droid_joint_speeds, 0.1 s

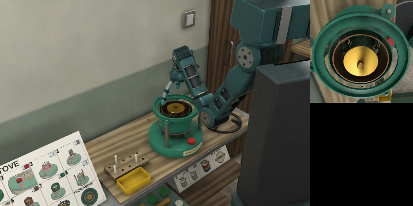R joints -18 21 116 -20 -101 -159, 489 96 260, -1 0 -100, -98 22 0, 148, tips 0 -88 150, 77 44 150, -77 44 150. Torso joints 813. Base. Camera -667 501 1008, 82 -20 -54, -26 -97 -3

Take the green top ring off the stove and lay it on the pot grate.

[-0.14, -0.14, -0.04, 0.00, 0.23, 0.11, 0.00, 0.000, 0.000, 0.000, 0.000, 0.000, 0.000, 0.000, 0.000, 0.000, 0.000, 0.000, 0.000, 0.00]
